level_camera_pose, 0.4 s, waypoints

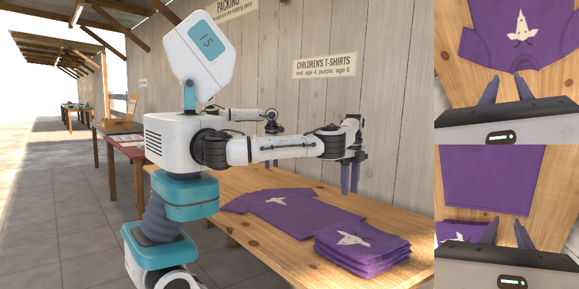R 499 369 1075, 3 100 2, 87 -4 50, 43. L 275 369 1464, 3 100 1, -87 4 -50, 43. Base. Camera 506, 0 18 98, 100 0 0
R625592519503600502587496550043 L569592616503600501413504450043 B500500500

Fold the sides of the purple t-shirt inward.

R631615522500600501587499550043 L575615619500600500413500450043
